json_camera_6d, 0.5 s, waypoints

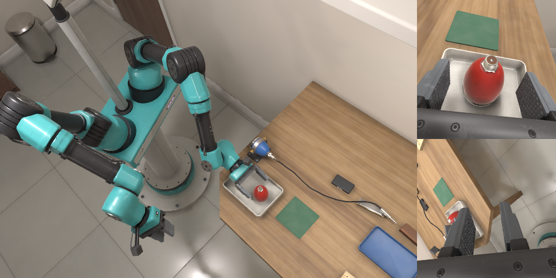R -136 297 1138, 64 56 53, -77 51 39, 34. L 186 183 1390, 71 70 -11, -70 67 -24, 86. Camera 1396, -16 -46 -87
{"right": {"position": [-0.136, 0.297, 1.138], "rotation": [0.051, 0.652, -0.757, -0.768, 0.510, 0.387], "gripper": 0.034}, "left": {"position": [0.186, 0.183, 1.390], "rotation": [0.096, -0.245, -0.965, -0.702, 0.671, -0.240], "gripper": 0.086}}

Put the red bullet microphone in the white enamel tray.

{"right": {"position": [-0.136, 0.297, 1.138], "rotation": [0.051, 0.651, -0.757, -0.768, 0.510, 0.387], "gripper": 0.034}, "left": {"position": [0.130, 0.109, 1.335], "rotation": [0.097, -0.243, -0.965, -0.702, 0.671, -0.239], "gripper": 0.094}}
